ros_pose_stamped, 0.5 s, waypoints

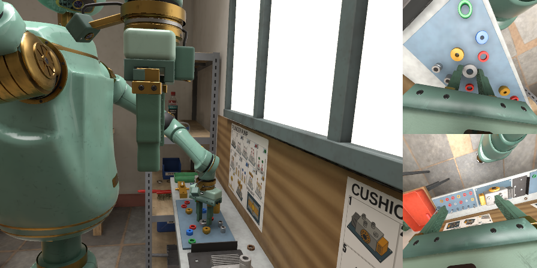R 277 -402 414, 0 0 -100, 0 100 0, 110. L 415 171 27, -1 0 -100, -73 69 1, 33. Base. Camera 299 -715 480, 11 98 -16, 99 -10 3
right_pose: {position: {x: 0.2767, y: -0.4017, z: 0.4141}, orientation: {x: 0.000, y: -1.000, z: 0.000, w: 0.000}}
right_gripper: {position: 0.1100}
left_pose: {position: {x: 0.4155, y: 0.1713, z: 0.0268}, orientation: {x: 0.395, y: -0.919, z: -0.001, w: 0.004}}
left_gripper: {position: 0.0327}
base: {forward: 0.0000, left: 0.0000, turn_left: 0.000}

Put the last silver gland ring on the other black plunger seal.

right_pose: {position: {x: 0.2765, y: -0.4016, z: 0.4142}, orientation: {x: 0.000, y: -1.000, z: 0.000, w: 0.000}}
left_pose: {position: {x: 0.3917, y: 0.3311, z: 0.1424}, orientation: {x: 0.437, y: -0.900, z: -0.001, w: 0.006}}
left_gripper: {position: 0.0000}
base: {forward: -0.0001, left: -0.0001, turn_left: 0.000}
